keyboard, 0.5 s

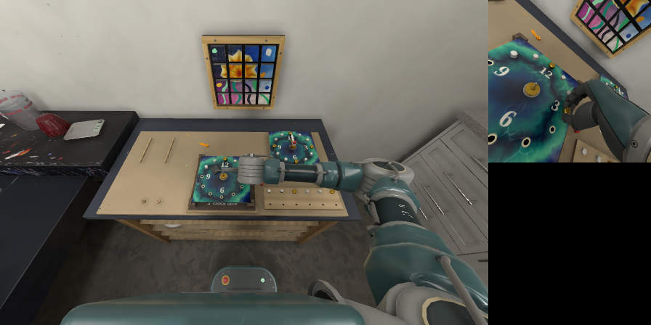R 3 569 347, 0 100 0, 0 0 100, 10, tips 15 33 125, 24 57 125, 6 59 126, -10 42 56, -22 42 51. Base. Head 0 54. Camera 1441, 0 81 59, 100 0 0

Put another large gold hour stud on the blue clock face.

> f1 z8 thumb 0 -12 2 index 1 7 1 middle 0 9 2
